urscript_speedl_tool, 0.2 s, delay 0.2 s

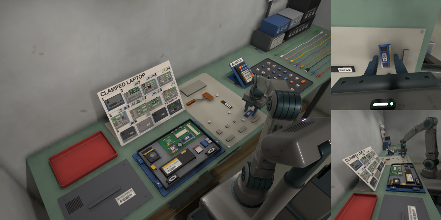R 455 966 882, 1 100 1, 69 0 -73, 39. Base. Camera 986, -1 73 68, 100 2 0

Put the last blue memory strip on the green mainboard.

speedl(in_tool([0.000, 0.000, 0.005, 0.00, 0.00, 0.00]), a=5)
rq_move(165)
set_base([0.000, 0.000, 0.00])
